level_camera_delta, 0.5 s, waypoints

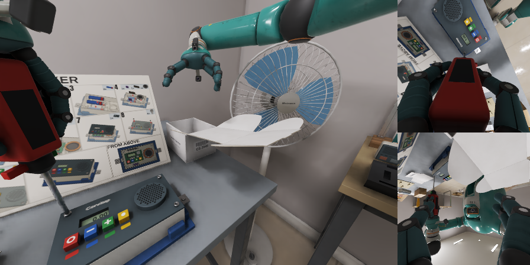R -17 7 358, -8 57 -82, 100 1 -10, 111, tips 0 -65 146, 12 64 147, -12 64 147. L -211 61 145, -2 100 4, -5 4 -100, 35, tips 0 25 144, 12 -27 146, -12 -27 147. Base. Head -46 22. Camera 254, 0 37 93, 100 0 0

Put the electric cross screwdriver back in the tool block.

R500501500500500500501t500500501i500500500m500500500 L500488500500485500485t500463481i500532488m500532488 B500500500
